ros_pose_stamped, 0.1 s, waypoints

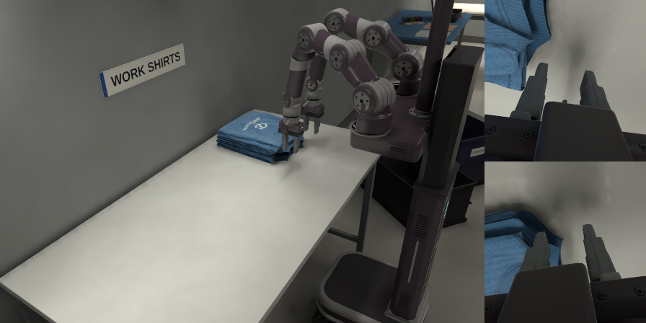R 425 -161 79, 1 0 -100, -100 3 -1, 42. L 418 52 81, 0 1 -100, -100 1 0, 42. Base. Camera -282 1402 904, 50 -71 -50, -83 -56 -4
right_pose: {position: {x: 0.4252, y: -0.1610, z: 0.0792}, orientation: {x: -0.697, y: 0.717, z: -0.002, w: 0.004}}
right_gripper: {position: 0.0424}
left_pose: {position: {x: 0.4181, y: 0.0525, z: 0.0810}, orientation: {x: -0.703, y: 0.711, z: 0.003, w: 0.002}}
left_gripper: {position: 0.0416}
base: {forward: 0.0000, left: 0.0000, turn_left: 0.000}

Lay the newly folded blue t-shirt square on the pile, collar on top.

right_pose: {position: {x: 0.4186, y: -0.1609, z: 0.0794}, orientation: {x: -0.697, y: 0.717, z: -0.001, w: 0.003}}
right_gripper: {position: 0.0433}
left_pose: {position: {x: 0.4116, y: 0.0524, z: 0.0806}, orientation: {x: -0.703, y: 0.711, z: 0.004, w: 0.001}}
base: {forward: -0.0001, left: 0.0001, turn_left: 0.000}
